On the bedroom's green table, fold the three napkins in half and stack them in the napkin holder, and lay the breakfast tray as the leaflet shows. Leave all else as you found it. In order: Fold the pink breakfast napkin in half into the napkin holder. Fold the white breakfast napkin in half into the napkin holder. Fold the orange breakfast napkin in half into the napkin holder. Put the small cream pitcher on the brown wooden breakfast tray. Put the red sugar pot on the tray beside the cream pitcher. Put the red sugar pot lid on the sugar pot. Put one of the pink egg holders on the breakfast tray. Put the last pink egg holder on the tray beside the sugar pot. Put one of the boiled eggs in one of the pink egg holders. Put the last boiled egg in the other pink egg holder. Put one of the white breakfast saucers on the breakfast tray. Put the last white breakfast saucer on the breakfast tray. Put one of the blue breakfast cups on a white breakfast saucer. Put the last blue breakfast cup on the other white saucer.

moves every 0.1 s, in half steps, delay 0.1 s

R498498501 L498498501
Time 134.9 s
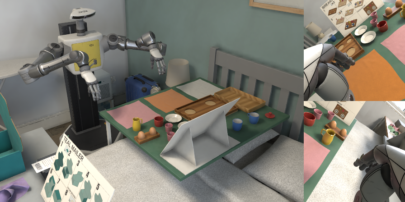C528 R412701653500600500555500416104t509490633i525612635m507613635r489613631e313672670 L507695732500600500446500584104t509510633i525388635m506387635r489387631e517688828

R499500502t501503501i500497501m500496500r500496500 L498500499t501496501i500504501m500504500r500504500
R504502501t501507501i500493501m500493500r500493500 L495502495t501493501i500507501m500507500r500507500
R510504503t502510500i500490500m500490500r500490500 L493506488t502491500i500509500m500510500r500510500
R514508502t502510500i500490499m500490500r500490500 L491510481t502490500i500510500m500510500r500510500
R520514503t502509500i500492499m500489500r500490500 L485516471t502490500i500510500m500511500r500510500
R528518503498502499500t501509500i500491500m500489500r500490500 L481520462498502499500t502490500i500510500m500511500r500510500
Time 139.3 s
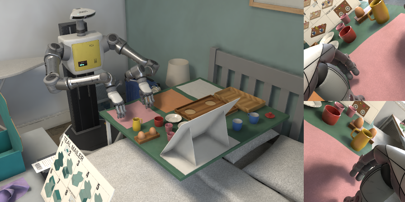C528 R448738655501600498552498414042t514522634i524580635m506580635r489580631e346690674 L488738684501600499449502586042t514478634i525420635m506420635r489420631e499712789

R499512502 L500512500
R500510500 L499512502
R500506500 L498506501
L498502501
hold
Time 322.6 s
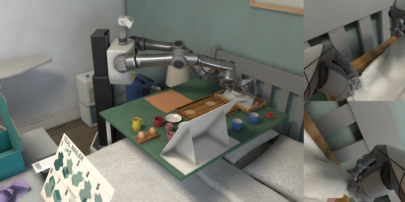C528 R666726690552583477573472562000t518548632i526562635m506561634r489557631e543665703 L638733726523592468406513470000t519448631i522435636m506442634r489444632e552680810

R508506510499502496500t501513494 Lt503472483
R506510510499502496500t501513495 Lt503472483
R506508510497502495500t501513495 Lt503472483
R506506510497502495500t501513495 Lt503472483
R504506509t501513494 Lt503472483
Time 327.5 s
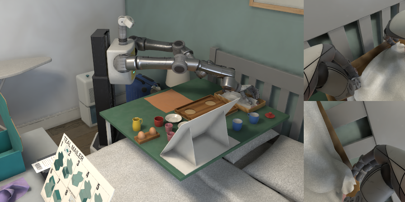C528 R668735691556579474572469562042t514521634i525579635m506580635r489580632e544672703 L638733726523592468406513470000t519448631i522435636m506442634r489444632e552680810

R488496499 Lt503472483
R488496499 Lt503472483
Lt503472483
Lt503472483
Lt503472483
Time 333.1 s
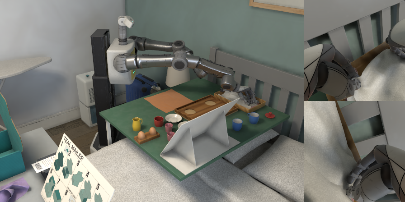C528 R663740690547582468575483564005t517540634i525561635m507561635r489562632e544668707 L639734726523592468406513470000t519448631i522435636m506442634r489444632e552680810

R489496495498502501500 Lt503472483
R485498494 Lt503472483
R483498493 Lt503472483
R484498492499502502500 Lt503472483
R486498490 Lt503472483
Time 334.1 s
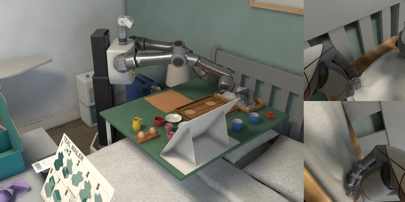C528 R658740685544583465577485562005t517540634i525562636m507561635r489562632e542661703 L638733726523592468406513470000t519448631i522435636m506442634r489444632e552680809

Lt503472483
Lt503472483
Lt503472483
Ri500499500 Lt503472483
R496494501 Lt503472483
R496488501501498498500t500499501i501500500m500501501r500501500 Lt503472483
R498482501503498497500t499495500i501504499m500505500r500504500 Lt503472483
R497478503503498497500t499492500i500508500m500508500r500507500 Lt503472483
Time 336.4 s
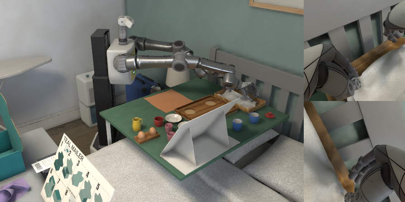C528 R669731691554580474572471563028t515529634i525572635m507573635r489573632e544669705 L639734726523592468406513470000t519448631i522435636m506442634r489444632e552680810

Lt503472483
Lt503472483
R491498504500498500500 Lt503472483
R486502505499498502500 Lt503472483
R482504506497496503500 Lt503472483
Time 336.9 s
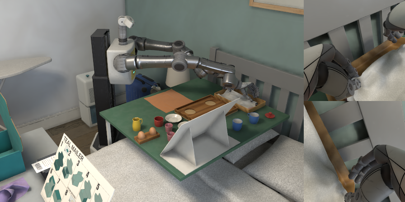C528 R668731691554580474572472563028t515529634i525572635m507573635r489573632e543668704 L639733726523592468406513470000t519448631i522435636m506442634r489444632e552680810

R480504505497496505500 Lt503472483
R482502506497496505500 Lt503472483
R482502504497496503500e503506505 Lt503472483
R482506504497496503500e503508505 Lt503472483
R482504504499496504500e499506504 Lt503472483
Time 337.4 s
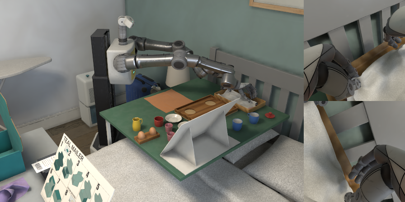C528 R664733692552581474571476567028t515529634i525572635m507573635r489573632e543665703 L638733726523592468406513470000t519448631i522435636m506442634r489444632e552680810

R484506504499498504500 Lt503472483
R491506502 Lt503472483
R495508503 Lt503472483
R495510503 Lt503472483
R495510503 Lt503472483
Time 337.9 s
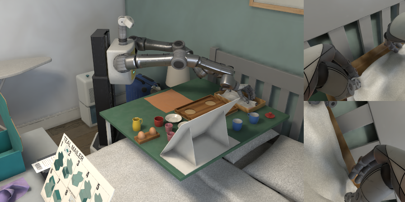C528 R663736692551582474570478567028t515529634i525572635m507573635r489573632e543665702 L639733726523592468406513470000t519448631i522435636m506442634r489444632e552680810

R496510501 Lt503472483
R498508501 Lt503472483
R497504503 Lt503472483
R495502503 Lt503472483
Lt503472483
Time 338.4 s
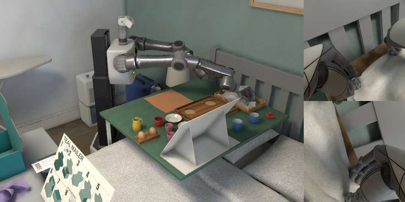C528 R663739692551582474570478567028t515529634i525572635m507573635r489573632e543667702 L639734726523592468406513470000t519448631i522435636m506442634r489444632e552680810

R496500501 Lt503472483
Lt503472483
Lt503472483
Lt503472483
Lt503472483
Lt503472483
R498500501 Lt503472483
Lt503472483
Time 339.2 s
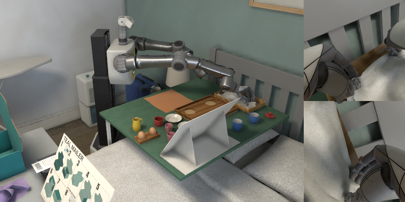C528 R663739692551582474570478567028t515529634i525572635m507573635r489573632e543668703 L638733726523592468406513470000t519448631i522435636m506442634r489444632e552680810

R498502501 Lt503472483
Lt503472483
R498504499 Lt503472483
Lt503472483
R498504501t500499500 Lt503472483
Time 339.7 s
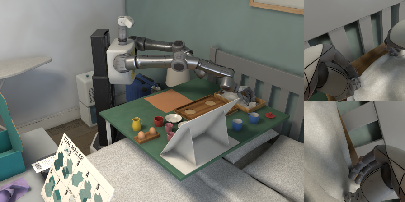C528 R663739692551582474571478567027t515530634i525572635m507573635r489573632e543669703 L638733726523592468406513470000t519448631i522435636m506442634r489444632e552681809

R497504503 Lt503472483
Lt503472483
Rt500498500 Lt503472483
Lt503472483
Lt503472483
Lt503472483
Rt500497500r500499500 Lt503472483
R495502503500498500500t500499500r500498500 Lt503472483
Rt500504500i500498500m500498500r500494500 Lt503472483
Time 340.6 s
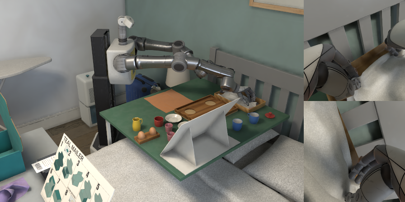C528 R663739692551582473570478568028t515529633i525572635m507573635r489573632e543669703 L638733726523592468406513470000t519448631i522435636m506442634r489444632e552681809

R498502501502498499500t500508499i499495499m500497499 Lt503472483
R499502504503496497500t501510498i499494499m500497499 Lt503472483
R498500506503496497500t500509498i499495499m500497499r500497500 Lt503472483
R498500506503498497500t500506498i500496499m500497499 Lt503472483
R498498506503498497500t499503500m500497500r500498500 Lt503472483
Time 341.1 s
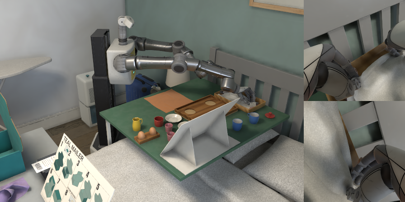C528 R664740692553581476568476569011t517540632i524566634m507568634r489566632e543671702 L639734726523592468406513470000t519448631i522435636m506442634r489444632e552681809

R498496506503498497500t499502500 Lt503472483
R497496503503498497500t499502500i500499500r500498500 Lt503472483
R497498505t499503500i500498500m500498500 Lt503472483
R497498505501498498500t499503500r500498500 Lt503472483
R497496505t499502500i500497500m500498500r500498500 Lt503472483
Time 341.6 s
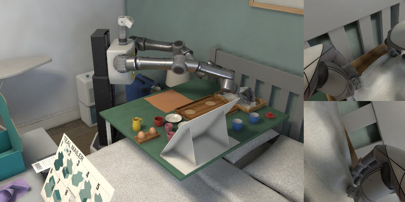C528 R665740693555581479567473570005t517543632i524563634m507565634r489564632e543673701 L638733726523592468406513470000t519448631i522435636m506442634r489444632e552680810

Rt499503499i500497500m500497500r500497500 Lt503472483
Rt499503499i500497500 Lt503472483
Rt499503499i500497499m500497499r500498500 Lt503472483
Rt499503499r500498500 Lt503472483
Rt499503499 Lt503472483
Rt499503499m500499500 Lt503472483
Rt500504499i499497499 Lt503472483
Rt500506498i499496499m500498500 Lt503472483
Rt500506498 Lt503472483
Rt500506498r500499500 Lt503472483
Rt500506498i500495498 Lt503472483
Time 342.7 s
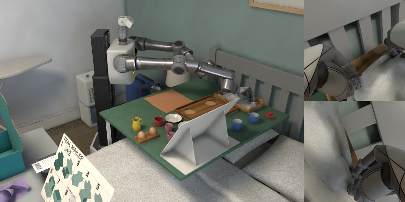C528 R665740693555580479566473570000t518545632i524561634m507560634r489559632e543673701 L638733726523592468406513470000t519448631i522435636m506442634r489444632e552680810

R495492503t500506498 Lt503472483
R494486500t500506498m500498499 Lt503472483
R492480500t500506498i499495499 Lt503472483
R493478502t500506498 Lt503472483
R493480502t500506498 Lt503472483
R493482502t500507498i499494498r500499500 Lt503472483
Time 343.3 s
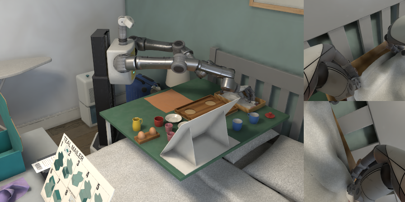C528 R665736693556580479566473570000t518545632i525560634m507560634r489558632e542669700 L638733726523592468406513470000t519448631i522435636m506442634r489444632e552680810

R494480500t500507498 Lt503472483
R494480500t500507498m500498500 Lt503472483
R494486500t500507497 Lt503472483
Rt500507497r500499500 Lt503472483
Rt500507497 Lt503472483
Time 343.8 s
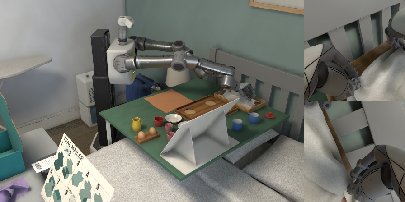C528 R664733692556580479566473570000t518545632i525560635m507559634r489557632e542666700 L638733726523592468406513470000t519448631i522435636m506442634r489444632e552680810

Rt500508497 Lt503472483
Rt500508497 Lt503472483
R495500503t500508497 Lt503472483
R495506503t500508497 Lt503472483
R495508503t500508497 Lt503472483
R495508503t500508497 Lt503472483
R493508502t500508497 Lt503472483
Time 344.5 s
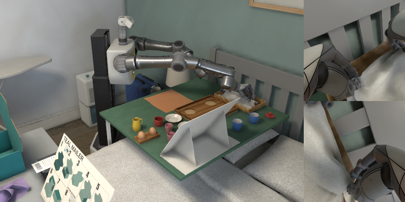C528 R664735692555580479566473570000t518545632i525560635m507559634r489556632e542668700 L639734726523592468406513470000t519448631i522435636m506442634r489444632e552680810

R493510502t500507497i499494498 Lt503472483
R495508503t499503499i499498499m500501500r500503500 Lt503472483
R495508503t498491501i500507501m500510501r500512500 Lt503472483
Rt497482502i500515501m500516501r500517500 Lt503472483
R492498500t497481502i501515501m500515501r500512499 Lt503472483
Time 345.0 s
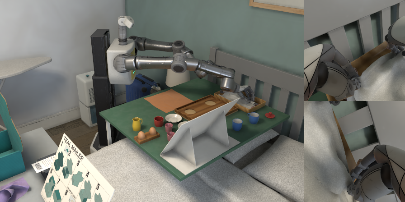C528 R664738692555580479566473570007t517541633i524564635m507565635r489564632e542670699 L639733726523592468406513470000t519448631i522435636m506442634r489444632e552680810

R490496499r500510500 Lt503472483
R488494497 Lt503472483
R490494499i500501500r500504500 Lt503472483
R492494500t500499500 Lt503472483
R490496499 Lt503472483
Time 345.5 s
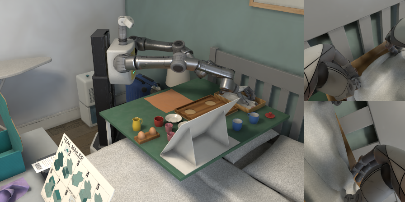C528 R662737692556580479566473570035t514525634i525576636m507577636r489577631e541667697 L638733726523592468406513470000t519448631i522435636m506442634r489444632e552680810

R490494497 Lt503472483
R490494497 Lt503472483
R490496499 Lt503472483
R492492500 Lt503472483
R492486498 Lt503472483
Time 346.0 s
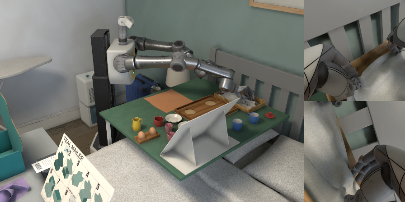C528 R661737691556580479566473570036t514525634i525576636m507577636r489577631e540665695 L638733726523592468406513470000t519448631i522435636m506442634r489444632e552680810

R492484498 Lt503472483
R492482500 Lt503472483
R494482500 Lt503472483
R494484500 Lt503472483
R494488500 Lt503472483
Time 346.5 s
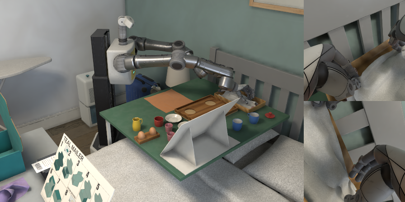C528 R660733690556580479566473570036t514525634i525576636m507577636r489577631e539662694 L638733726523592468406513470000t519448631i522435636m506442634r489444632e552680810

Lt503472483
Lt503472483
Lt503472483
Lt503472483
Lt503472483
Lt503472483
R497498503 Lt503472483
Lt503472483
Lt503472483
R498496501 Lt503472483
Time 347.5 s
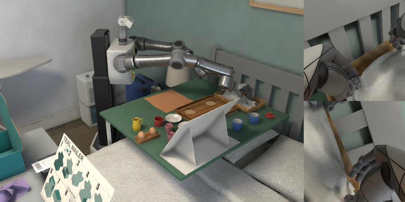C528 R660732690555580479566473570036t514525634i525576636m507577636r489577631e539661694 L639733726523592468406513470000t519448631i522435636m506442634r489444632e552680810

Lt503472483
R497498503t500501500i500499500m500499500r500498500 Lt503472483
R500498506500502500500t500505499i500497499m500498499 Lt503472483
R506498510t500501500i500499500m500499500 Lt503472483
R508498510498502501500t500504500i500498500m500499500 Lt503472483
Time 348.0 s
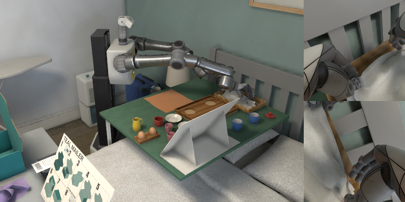C528 R661733690555581479567473569031t515528634i525575635m507575635r489576631e540662696 L638733726523592468406513470000t519448631i522435636m506442634r489444632e552680810

R506500508t500507499i499496500m500498500 Lt503472483
R506500508498502501500t500499500i499500500m500499500 Lt503472483
R503500505498504501500i500501500 Lt503472483
R500502506 Lt503472483
R497504503 Lt503472483
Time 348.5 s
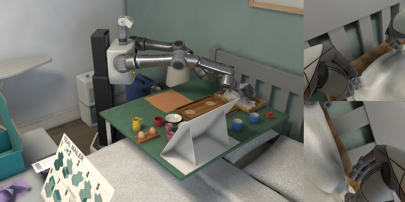C528 R663733692553581476569475568031t515527634i525574635m507574635r489575631e542665701 L639733726523592468406513470000t519448631i522435636m506442634r489444632e552680810

R496506501 Lt503472483
R496508501 Lt503472483
R495508503 Lt503472483
R495506503 Lt503472483
R495504503 Lt503472483
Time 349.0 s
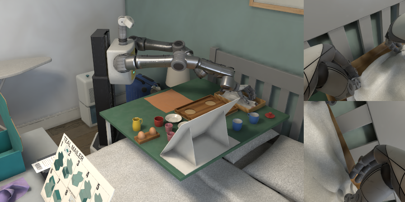C528 R663736691553581476569475568031t515527634i525574635m507574635r489575631e542667700 L639733726523592468406513470000t519448631i522435636m506442634r489444632e552680810

R495504503t500502500i500498500m500498500r500498500 Lt503472483
R497500503t500503500i500499500m500499500r500497500 Lt503472483
Rt500500501r500499500 Lt503472483
Rt499500500r500499500 Lt503472483
Rt500505499i500497499m500498499r500497500 Lt503472483
Rt500503500i500498500m500498500r500498500 Lt503472483
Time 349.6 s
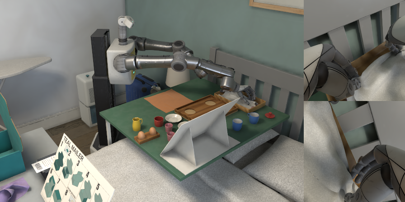C528 R663737692553581476569475568029t515528634i525573635m507573635r489573631e542667701 L638733726523592468406513470000t519448631i522435636m506442634r489444632e552680810

Rt500501500i500500501m499500500r500498500 Lt503472483
Rt500504499i500498500m500499500 Lt503472483
Rt500501500i500499500m500498500r500498500 Lt503472483
Rt500502500i500496500m500496500r500497500 Lt503472483
Rt500499500i500499500m500501500 Lt503472483
Rt500505499i500496499m500499500 Lt503472483
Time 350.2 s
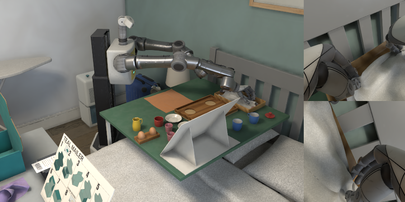C528 R663737692553581476569475568020t516533634i525569636m506569635r489569631e542667701 L638733726523592468406513470000t519448631i522435636m506442634r489444632e552680810

Rt500500501i500499500m500498500 Lt503472483
Rt499500500i500499500m500499500r500497500 Lt503472483
Ri500501500r500500501 Lt503472483
Rt500501500i500499500m501500500r500499500 Lt503472483
Rt500506499i500497500m500498500r500497500 Lt503472483
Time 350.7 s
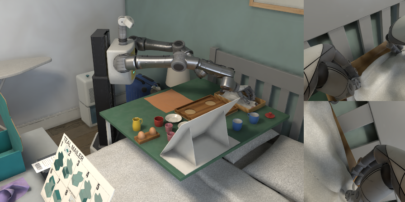C528 R663737692553581476569475568018t516534634i525567635m507569635r489567632e542667701 L638733726523592468406513470000t519448631i522435636m506442634r489444632e552680810

Rt500500501i500499500r500498500 Lt503472483
Rt500499500m499500500r500499500 Lt503472483
Rt500503500i500498500m500499500r500497500 Lt503472483
Rt500501500i500499500m500498500r500501500 Lt503472483
Rt500502500m500499500r500499500 Lt503472483
Rt500499500r500499500 Lt503472483
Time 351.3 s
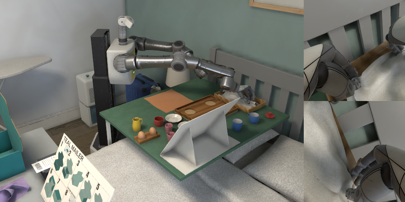C528 R663737692553581476569475568012t516537634i525565635m506566635r489564632e542667701 L638733726523592468406513470000t519448631i522435636m506442634r489444632e552680810

R498496501t500502500i500497500m500497500 Lt503472483
Rt500501500i500499500m500499500r500498500 Lt503472483
Rt500506498i500498499m500499499r500498500 Lt503472483
Rt500501500i500499500m500498500r500500499 Lt503472483
Ri500500501m500500501r500499500 Lt503472483
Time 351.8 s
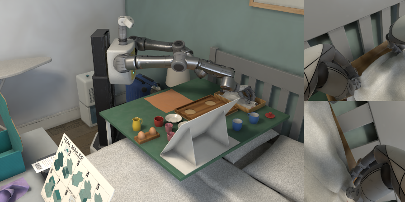C528 R664737691553581476569475568007t517540633i525563635m506564635r489561631e543668701 L638733726523592468406513470000t519448631i522435636m506442634r489444632e552680810

Rt500503500i500498500m500499500r500498500 Lt503472483
Rt500498501i500500501r500501500 Lt503472483
Rt499500500i500499500m500499500r499500500 Lt503472483
Rt500504499i500497499m500498500r500497500 Lt503472483
Rt501508498i499495498m500497500 Lt503472483
Rt500499500i500499500m501500500r500499500 Lt503472483
Rt500499501i500498501m500498500r500498500 Lt503472483
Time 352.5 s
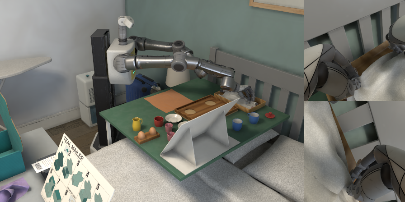C528 R664737691553581476569475568000t518544633i524560635m506561635r489558631e543668701 L638733726523592468406513470000t519448631i522435636m506442634r489444632e552680810

Rt500501501i500497500m500496500r500495500 Lt503472483
Ri500495500 Lt503472483
Rt501504500i500495500m500496500r500495500 Lt503472483
Rt501505500i500494499m500496500 Lt503472483
Ri500494498m500496500 Lt503472483
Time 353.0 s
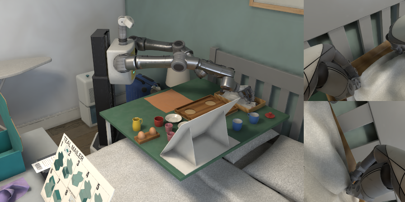C528 R664737691553581476569475568000t517543635i526557636m506556635r489552632e543668701 L638733726523592468406513470000t519448631i522435636m506442634r489444632e552680810

Rt501507499m500495500 Lt503472483
Rt501506498i498495499m500500499 Lt503472483
Rt501511497i497492498m500499499 Lt503472483
Rt502513496i497491497m500498499 Lt503472483
Rt501513496m500498499 Lt503472483
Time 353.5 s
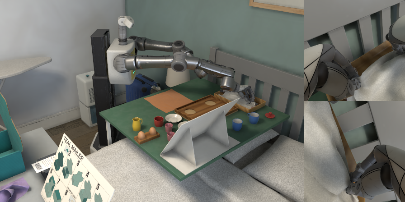C528 R664737691553581476569475568000t517543636i526556636m507554635r489551632e543668701 L638733726523592468406513470000t519448631i522435636m506442634r489444632e552680810

Rt502513496 Lt503472483
Rt502513496 Lt503472483
Rt502514496 Lt503472483
Rt502514496 Lt503472483
Rt502513496 Lt503472483
Rt502513496i498491497m500498500 Lt503472483
Rt502513496 Lt503472483
Rt502513496 Lt503472483
Rt502514496 Lt503472483
Rt502514496 Lt503472483
R492496500t502514496 Lt503472483
R490494497t502514496m499498499 Lt503472483
R489492495t502514496 Lt503472483
R489492495t502514496 Lt503472483
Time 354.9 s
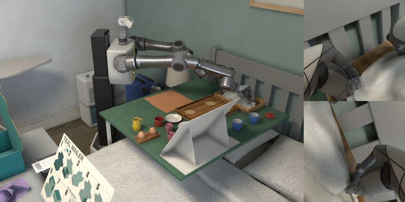C528 R663737691553581476569475568000t517544636i527556636m506553635r489551632e542666700 L638733726523592468406513470000t519448631i522435636m506442634r489444632e552680810

R489492495t502514496 Lt503472483
R489492495t502513496 Lt503472483
R489494495t502513496 Lt503472483
R489494495t502513496 Lt503472483
R491492496t502513496 Lt503472483
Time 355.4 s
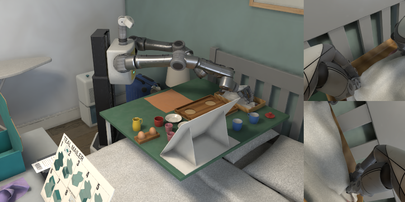C528 R661736689554581476569475568000t517544636i527556636m506553635r489551632e541664697 L638733726523592468406513470000t519448631i522435636m506442634r489444632e552680810

R490494497t502513496 Lt503472483
R492496498t502513496 Lt503472483
Rt502513496 Lt503472483
R496496501t502513496 Lt503472483
Rt502513496 Lt503472483
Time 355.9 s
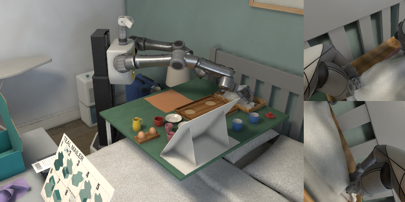C528 R660735688553581476569475568000t517544636i527556636m506553635r489551632e540663696 L638733726523592468406513470000t519448631i522435636m506442634r489444632e552680810

Rt502513496 Lt503472483
Rt502513496 Lt503472483
Rt502513496 Lt503472483
R497494503t502513496 Lt503472483
R497490503t502513496 L497496503t503472483
R498484506t502513496 Lt503472483
R500480508502500501500t502513496 L497494503t503472483
R500476508t502513496 L497494503t503472483
R500474508502500501500t502513496 L497494503t503472483
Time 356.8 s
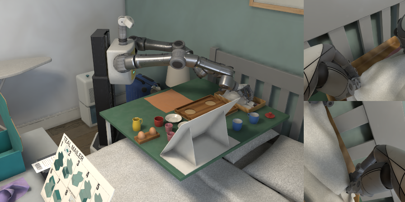C528 R661732689553581477569474568000t517544636i527556636m506553635r489551632e540661697 L639733726523592468406513470000t519448631i522435636m506442634r489444632e552680810

R500472508502500499500t502513496 L497494503t503472483
R502472509502500499500t502513496 L497494503t503472483
R502472509504500501500t502513496 L498494501t503472483
R501472511t502513496 L498494501t503472483
R501472511502500499500t502513496 L497494503t503472483
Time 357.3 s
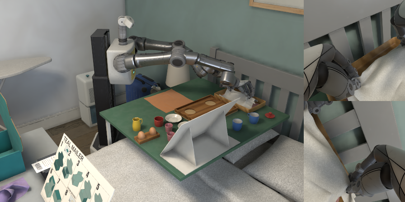C528 R662725690553582479569473567000t517544636i527556636m506553635r489551632e540658699 L639732726523592468406513470000t519448631i522435636m506442634r489444632e552680810

R500472508t502513496 L497492503t503472483
R500472506502500501500t502513496 Lt503472483
R500472508502500501500t502513496 L495494503t503472483
R502472509502500501500t502513496 L497494503t503472483
R502472509504502499500t502513496 L497494503t503472483
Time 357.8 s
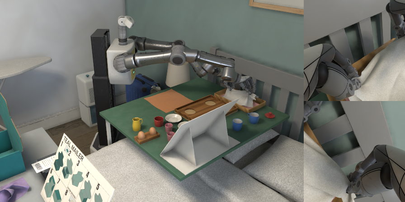C528 R663719692553583481569471567000t517544636i527556636m506553635r489551632e540656701 L638731726523592468406513470000t519448631i522435636m506442634r489444632e552679810

R500476508t502513496 Lt503472483
R498480508t502513496 L497496503t503472483
R498486508t502513496 Lt503472483
R497490505t502513496 L497496503t503472483
Rt502513496 Lt503472483
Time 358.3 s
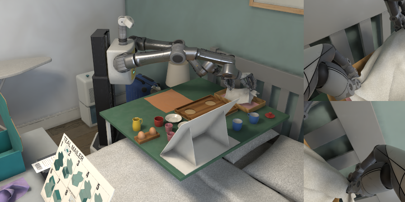C528 R664714694553583482569470566000t517544636i527556636m506553635r489551632e540654702 L638731726523592468406513470000t519448631i522435636m506442634r489444632e552679810

Rt502513496 Lt503472483
R497496503502500501500t502513496 Lt503472483
Rt502513496 Lt503472483
Rt502513496 Lt503472483
Rt502513496 Lt503472483
